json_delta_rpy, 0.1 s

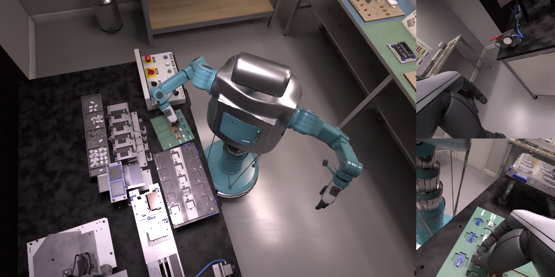R 107 -371 212, -32 16 -93, 68 72 -11, 0, tips 15 39 124, 17 54 126, 6 44 69. L 265 465 424, 0 0 -100, -100 -1 0, 39, tips 15 -10 124, 15 -84 125, 6 -44 74. Base. Camera 798 84 1634, -42 -15 -89, -45 89 6

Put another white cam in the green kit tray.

{"right": {"position": {"x": -0.1, "y": 0.0, "z": -2.5}, "rotation": {"roll": 0.0, "pitch": 0.2, "yaw": 0.1}}}
